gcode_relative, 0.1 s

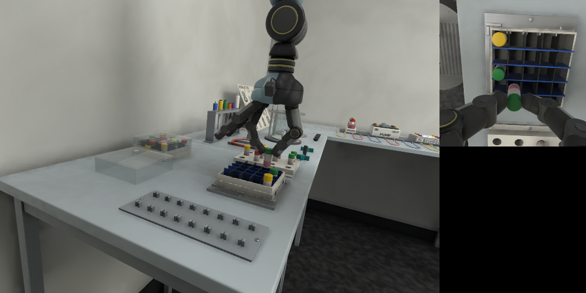R 488 28 105, 0 1 -100, 100 0 0, 15, tips 0 -18 175, 30 127 155, 0 20 177, -30 127 155. Camera 352 608 235, 41 -88 -23, -89 -44 9

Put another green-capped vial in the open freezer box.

G91 G1 X-0.1 Y0.0 Z-3.7 A0.0 B0.0 C0.0 S0.5
